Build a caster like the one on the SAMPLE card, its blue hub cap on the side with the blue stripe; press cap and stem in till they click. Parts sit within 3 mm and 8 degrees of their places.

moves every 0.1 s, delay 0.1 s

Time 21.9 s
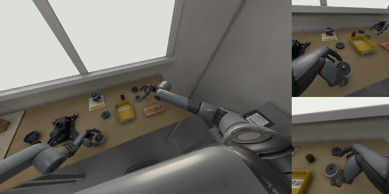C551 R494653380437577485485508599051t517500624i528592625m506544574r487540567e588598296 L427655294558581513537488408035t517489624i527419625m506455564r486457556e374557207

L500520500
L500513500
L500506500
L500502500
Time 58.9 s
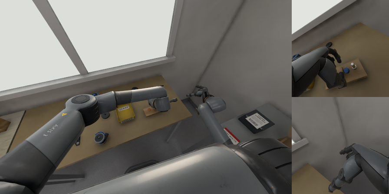C551 R587634369451561562578500562070t517487622i529605624m506544575r487540567e591612234 L519653350513599507551499414017t517477607i526431609m506456575r487460567e447574296

L502522502t500499500i500500501m500500501
L501519501
L501513501t500501500
L501506501
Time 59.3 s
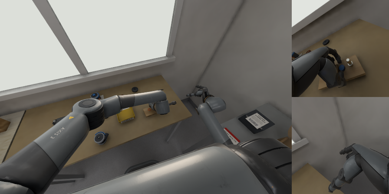C551 R587634369451561562578500562070t517487622i529605624m506544575r487540567e591612234 L520661351513599507551499414015t517475607i526432609m506456575r487460566e450577294

L500502500
Lm500500499
hold
L500500500t500498500i500503499
Lt500495500i500506499
L500501500
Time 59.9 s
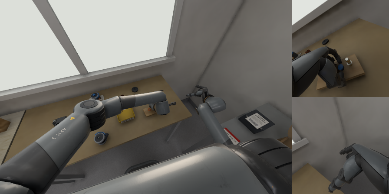C551 R587634369451561562578500562070t517487622i529605624m506544575r487540567e591612234 L520662351513599507551499414015t517476607i526432609m506456575r487460566e451578293

Li500505500
L500501500t500498500i500504500
L500501500i500504500
Lt500502500i500501500
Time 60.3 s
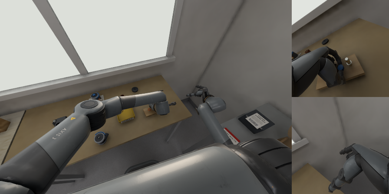C551 R587634369451561562578500562070t517487622i529605624m506544575r487540567e591612234 L520663351513599507551499414008t517471607i525438609m506456575r487460566e452578293

L500501499t500499499i500502499m500500499r500500499
Lt501496498i500503498m500500497r500500497
Li500504498
Lt501494499i500506498m500500497r500500497
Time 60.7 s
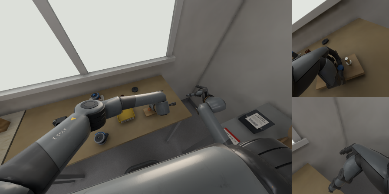C551 R587634369451561562578500562070t517487622i529605624m506544575r487540567e591612234 L520663351513599507551499414007t517471607i525440608m506456574r487460565e452578293

L500498500m500500497r500500497
L500490500500501500500m500500497
L497481499500502500500m500500497r500500497
L483478492500503500500m500500497r500500497
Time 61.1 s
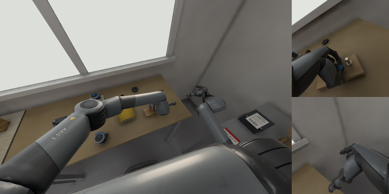C551 R587634369451561562578500562070t517487622i529605624m506544575r487540567e591612234 L520661351513599507550499413006t517471607i525440609m506456570r487460561e451578294

L468480484500505500500
L457484478500507500500m500500497r500499498
L453488476500507500500
L453491475499507500500
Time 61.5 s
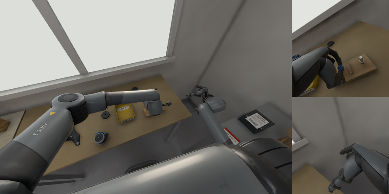C551 R587634369451561562578500562070t517487622i529605624m506544575r487540567e591612234 L509653345513599506544500410006t517471607i525440609m506456566r487459558e434571296

L453493474499507500500m500499498r500499499
L453493474499507500500
L452494475499507500500e452483477
L453495475499507501500
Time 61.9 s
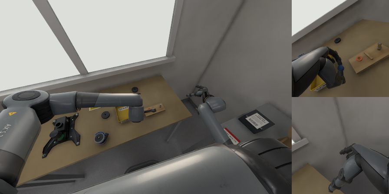C551 R587634369451561562578500562070t517487622i529605624m506544575r487540567e591612234 L488649335514599505534500406006t517471607i525440609m506455564r487458557e411562291

L453495474499507500500
L453495475500507500500
L453496476500507500500
L452496480499507500500
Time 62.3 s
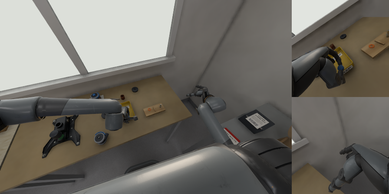C551 R587634369451561562578500562070t517487622i529605624m506544575r487540567e591612234 L468647324515599503524500403006t517471607i525440609m506455563r487458557e392554278

L450497485499507500500
L449498489500507500500
L448498490500507500500
L451499484499506500500
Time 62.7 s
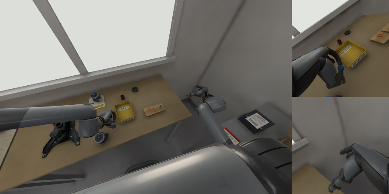C551 R587634369451561562578500562070t517487622i529605624m506544575r487540567e591612234 L446645317515599502513500401006t517471607i525440609m506455563r487458557e379544259

L455500476499506500500
L466502467500506500500
L477504462500505500500
L488506467500503500500
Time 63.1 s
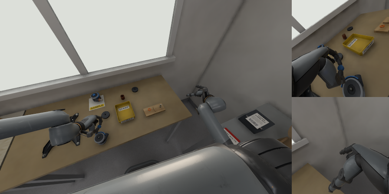C551 R587634369451561562578500562070t517487622i529605624m506544575r487540567e591612234 L427645307515599500504499400006t517471607i525440609m506455563r487458557e374536239

L497507478500502500500
L501505489
L500502497
hold
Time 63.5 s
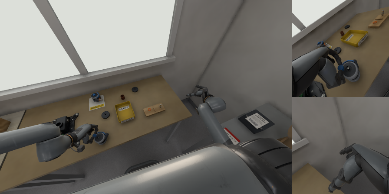C551 R587634370451561562578500562070t517487622i529605624m506544575r487540567e591612235 L424648297515599500500500400006t517471607i525440609m506455563r487458557e373536230

hold
L505502499
L510503498
L511504498501500500500
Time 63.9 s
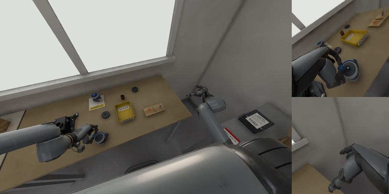C551 R587634369451561562578500562070t517487622i529605624m506544575r487540567e591612235 L425648297515599499500499400006t517471607i525440609m506455563r487458557e373536230

L509504499e498509500
L506503499e499508500
hold
hold
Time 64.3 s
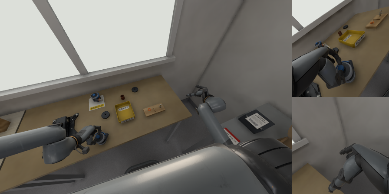C551 R587634369451561562578500562070t517487622i529605624m506544575r487540567e591612234 L428650296515599500500500400006t517471608i525440609m506455563r487458557e372540231

L500500500500500499500
hold
L500500500
hold
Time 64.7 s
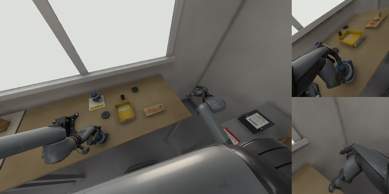C551 R587634369451561562578500562070t517487622i529605624m506544575r487540567e591612234 L429650296516599500500500400006t517471608i525440609m506455563r487458557e372540231

L500502500
L500504500
L500505500
L500505500e499507498
hold
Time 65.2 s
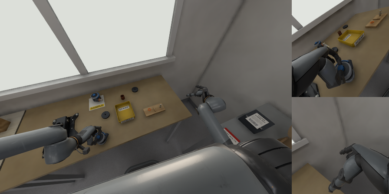C551 R587634369451561562578500562070t517487622i529605624m506544575r487540567e591612234 L429651296516599500500500400006t517471608i525440609m506455563r487458557e372541232

hold
hold
hold
Lt501497499i500503499
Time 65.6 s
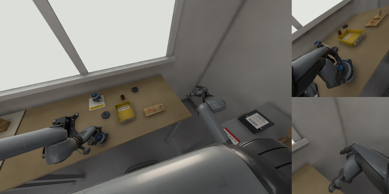C551 R587634369451561562578500562070t517487622i529605624m506544575r487540567e591612234 L429652296516599500500500400006t517471608i525440609m506455563r487458557e372542231

Lt500501500i500501500
Li500499500
Lt500502500i500498500
Lt500502500i500497500
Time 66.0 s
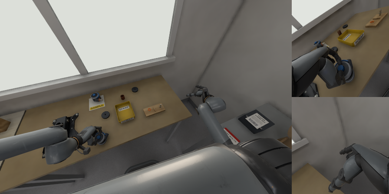C551 R587634369451561562578500562070t517487622i529605624m506544575r487540567e591612234 L429652296516599500500500400008t517472608i525439609m506455563r487458557e372542231

Lt500503500i500497500
Li500497500
Lt500501500i500497500m500501505r500501504
L500499500t500499500m500500506r500501505
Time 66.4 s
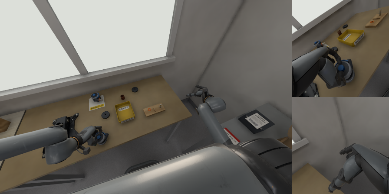C551 R587634369451561562578500562070t517487622i529605624m506544575r487540567e591612234 L429652296516599500500500400013t517475608i526436609m506455564r487458557e372542231

Lm500500506r500501505e500503496
L500497500m500500506r500501506
L500495499m500501505
L500492499m500501504
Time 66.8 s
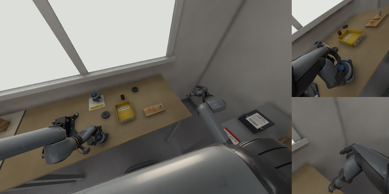C551 R587634369451561562578500562070t517487622i529605624m506544575r487540567e591612234 L429651296516599500500500400012t517474608i526434609m506456572r487460564e372542230

L500492499
L501494499m500500501r500500501
L500497499
hold
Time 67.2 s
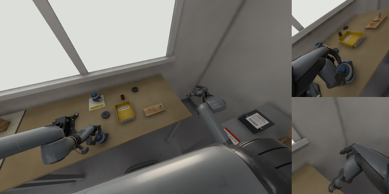C551 R587634369451561562578500562070t517487622i529605624m506544575r487540567e591612234 L429648296516599500500500400012t517474608i526434609m506456574r487460566e372540228

hold
hold
Lt500495500i499505500
L500501500
Li499506500
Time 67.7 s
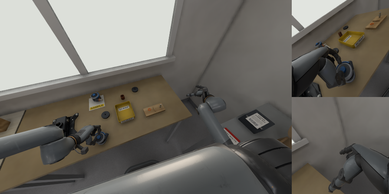C551 R587634369451561562578500562070t517487622i529605624m506544575r487540567e591612234 L429648296516599500500500400009t517472608i525437609m506456575r487460567e372540228

L500501500i499506500
L500501500t500499500i499506500
Lt500499500i499506500
Lt500497500i499506499
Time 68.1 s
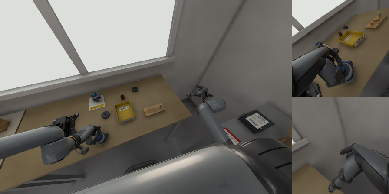C551 R587634369451561562578500562070t517487622i529605624m506544575r487540567e591612234 L429649296516599500500500400002t517468608i525444610m506456575r487460567e372540228

Lt500496500
Lt500495500i500503500
Lt500495500
L500502500t500495500i500501500
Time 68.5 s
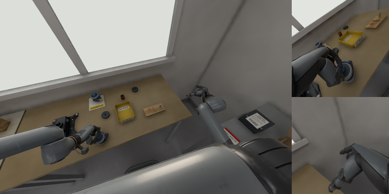C551 R587634369451561562578500562070t517487622i529605624m506544575r487540567e591612234 L429649296516599500500500400000t517464608i524449609m506456575r487460567e372540228

L500504500t500495500
L500505500t500500499
L500505500t501493496i499507495m500500499r500500499
L500507500t503485491i499515489m500500497r500500497
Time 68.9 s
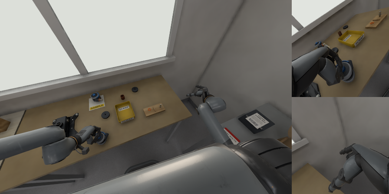C551 R587634369451561562578500562070t517487622i529605624m506544575r487540567e591612235 L428650296516599500500500400000t517461607i524449609m506456575r487460567e372541229

L500508500t505476485i498521482
L500509500t505475483i498523480m500500497r500500497
L499511500t507477485i499521482m500500497r500500497e499510500
L499511500t506487494i499511492m500500497r500500497e499512498
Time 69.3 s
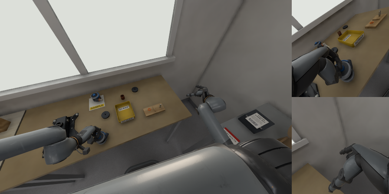C551 R587634370451561562578500562070t517487622i529605624m506544575r487540567e591612235 L429651296516599501500501400000t514451601i524459602m506456571r487460563e372542230

L499511499t504504505i501493506m500500497r500500497
L499512498m500500498r500499499
L499514498m500501500
L498516498t504506507i501493506m500501502r500499502e499512500
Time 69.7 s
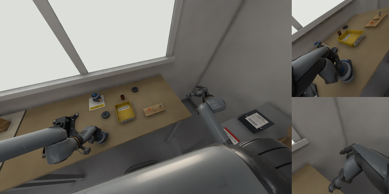C551 R587634370451561562578500562070t517487622i529605624m506544575r487540567e590612235 L428652297516599501500501400000t514450600i524459602m506456568r487459560e371545230

L499501502500500500500t504506506m500501503r500500503e500501499
Lt504505506i500494505e500498502
Lt503508506i500493505m500500503r500501502
Lm500500503r500501502
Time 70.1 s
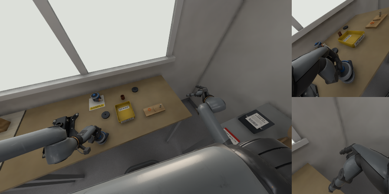C551 R587634369451561562578500562070t517487622i529605624m506544575r487540567e591612234 L429652297516599502500502400000t514451602i524457604m506457570r487459563e372544228

Lm500499503r500500502
Lm500499503r500500502
L499504500r500500502
L499501500499499500500
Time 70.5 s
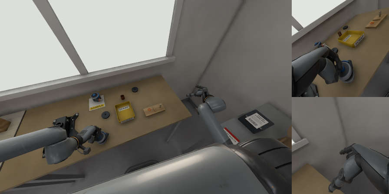C551 R587634370451561562578500562070t517487622i529605624m506544575r487540567e591612235 L429652297516599502500502400000t514451602i524457605m506456573r487460565e372544229

L499494498498497501500t503507505
L499491498498494502500
L500492499497489504500
L501495500495485506500
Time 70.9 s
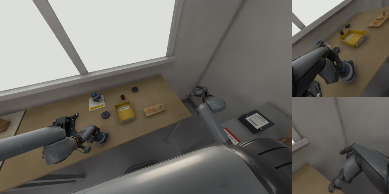C551 R587634369451561562578500562070t517487622i529605624m506544575r487540567e591612234 L428649296514599500507499400000t514451604i524456606m506456574r487460567e372543227

L501496501494483506500
L500497501495483507500m500500501
L501497500495484507500
L501496500495484507500
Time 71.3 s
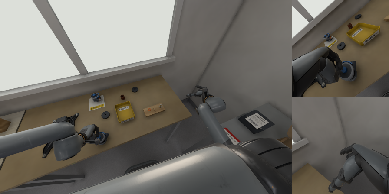C551 R587634369451561562578500562070t517487622i529605624m506544575r487540567e591612234 L428648296505600495532494405000t514451604i524456606m506456574r487460567e372546233

L500496502495483506500
L498497506495483506500t503507504i501493503
L497497513494484507500t502507503
L496498516494484507500t502508503i501492503e509512532
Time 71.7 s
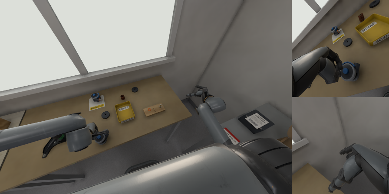C551 R587634369451561562578500562070t517487622i529605624m506544575r487540567e591612235 L428646297498599488555491417000t514451604i524455606m506456574r487460567e373552242

L497497516495483507500
L499497508495483506500t501509504i501492504
L502496498495484506500t501509504i501492504
L504497490495484507500i501491504
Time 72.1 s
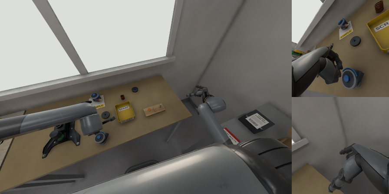C551 R587634369451561562578500562070t517487622i529605624m506544575r487540567e591612234 L427644301493597478575491434000t514452603i524455606m506456574r487460567e377557254

L504497488495484507500t500510504
L504498490494483506500t500510503i501491504
L503498495494483506500i501491504e512505520
L502498498495484506500t500508502e513497523
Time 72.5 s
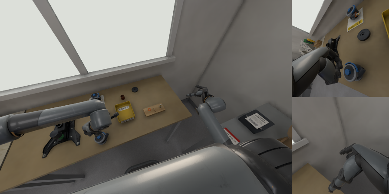C551 R587634369451561562578500562070t517487622i529605624m506544575r487540567e591612235 L429643297490594468589494455000t513457605i524449608m506456574r487460567e382562262

L501498501495485506500t501497498i500503497m500500498r500500498e513495522
L501499502496488505500t504485492i499515489m500500497r500500497
Lt506476485i498522481
Lt506479486m500500497r500500497
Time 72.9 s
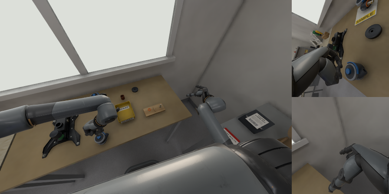C551 R587634369451561562578500562070t517487622i529605624m506544575r487540567e591612234 L429642297490592461597500474000t514455603i524451606m506456572r487460564e387562270

L499500499t505487492i499512491m500500497r500500497
L499500500500500500500t501512506i501487510m500500497r500500497
L500500500t500512507i501486511m500501499r500499499
Lm500501502r500500502
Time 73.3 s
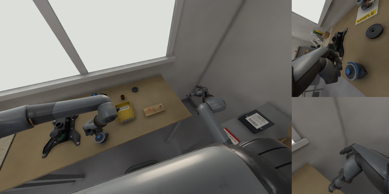C551 R587634369451561562578500562070t517487622i529605624m506544575r487540567e591612235 L429642297490591461597500474000t513452602i524456604m506455569r487460561e388562271

Li500492504m500501504r500500504
Lt501502500i500498500r500500503
Lt500502503i500497504m500500505
Lt500515513i501481515m500498519r500502511
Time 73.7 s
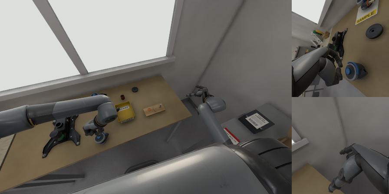C551 R587634369451561562578500562070t517487622i529605624m506544575r487540567e591612234 L429642297490591461597500474000t514460606i524447609m506457572r487460564e388562271

Lt498537518i503459517m500479542r500492538
Lt498548511i504455509m500446547r498465555
Lt503539502i503465498m500446532r495439544
Lt504521498i502484496r495445520
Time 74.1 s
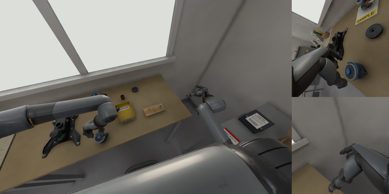C551 R587634369451561562578500562070t517487622i529605624m506544575r487540567e591612234 L429642297490591461597500474069t512499624i528403626m506425621r486443613e388562271

Lm500484500
Lt502502500m500489500r499487498
Lt501501500m500492500r499492499
Lt501498501i500502501m500503500r500501499
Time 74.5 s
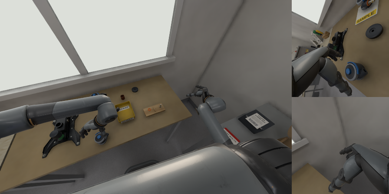C551 R587634369451561562578500562070t517487622i529605624m506544575r487540567e591612234 L429642297490591461597500474096t516513622i529393623m506396625r482398621e388562271

L502506502t501493502i499508502m500509500r500504500e505495508
L505512504500501500500t501491502i499510502m500505500e509495513
L506518504500502500500t500487503i499508502m500502500r500504500e511498514
L504524503t500500501i500500499m500501499r500501500e512502513
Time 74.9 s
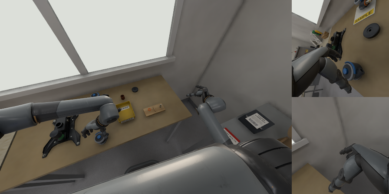C551 R587634369451561562578500562070t517487622i529605624m506544575r487540567e591612234 L431646298489591461596500473088t517506624i528402625m506401625r483400621e390561274

L501525502t500500499i500502499m500504499r500504500
L500522501500500500500t500503499m500503500
L500517500t500500499
L500512499t500494501i500504501m500503501
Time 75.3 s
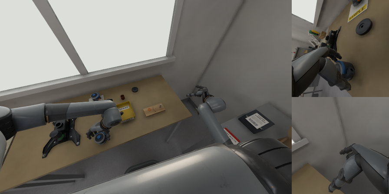C551 R587634369451561562578500562070t517487622i529605624m506544575r487540567e591612234 L431656298489591461596500472083t517504624i528405625m506404624r483404621e394564277

L500506500t501476502i499514501m500508500
L500502500t500499500i500501500m500501500
Lt500490500i500505500m500502500
L500500500t500512498i501491499m500496500
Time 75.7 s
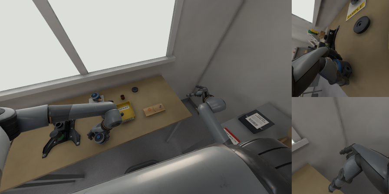C551 R587634369451561562578500562070t517487622i529605624m506544575r487540567e591612234 L431658298489591461596500472067t517494625i527411625m506408625r483404621e395565278

Lt500507499i500499500m500502500r500502500
Lt500503499i500502500m500505500r500505500
Lt500499499i500504500m500505500
Lm500505500r500505500
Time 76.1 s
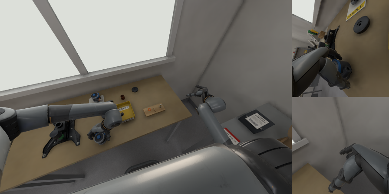C551 R587634369451561562578500562070t517487622i529605624m506544575r487540567e591612234 L431658298489591461596500472071t517499624i527411625m506411625r483408621e395566278

Lt500497500i500503500m500505500r500505500
Lt500495500m500505500r500505500
Li500503500m500505500r500505500
Lt500496500i500503500m500505500r500505500
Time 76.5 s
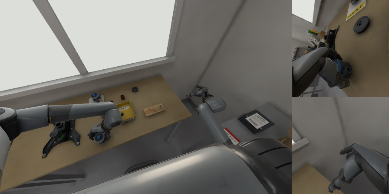C551 R587634369451561562578500562070t517487622i529605624m506544575r487540567e591612234 L431658298489591461596500472063t517494624i527414625m506416625r484413621e395566278

Lt500501500i500503500m500505500r500505500
Li500498500m500505500r500505500
Lm500506500r500505500
Lm500506500r500505500
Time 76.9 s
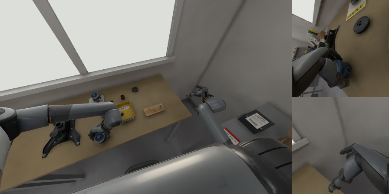C551 R587634369451561562578500562070t517487622i529605624m506544575r487540567e591612234 L431658298489591461596500472060t517495624i527414625m506422625r484419621e395566278

Lm500506500r500505500
Li500498500m500506500r500505500
Lm500506500r500502500
Lm500506500r500499500
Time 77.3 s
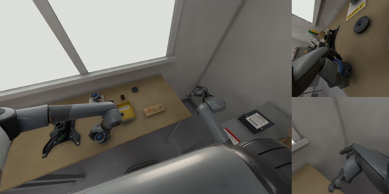C551 R587634369451561562578500562070t517487622i529605624m506544575r487540567e591612234 L431658298489591461596500472059t517495624i527412625m506429625r485425621e395566278

Li500498500m500503500
Lt500490500i500503500m500502499r500502500
Lt501479499i499509500m500504498
Lt501471497i499515500m500507497r500504499
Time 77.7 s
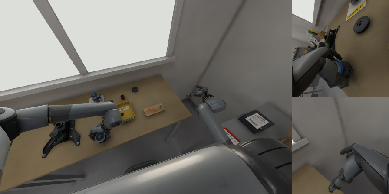C551 R587634369451561562578500562070t517487622i529605624m506544575r487540567e591612234 L431658298489591461596500472055t517493624i527412625m506431625r485425621e395566278

Lm500508497r500505499
Lt501473496i499515499m500511497
hold
hold
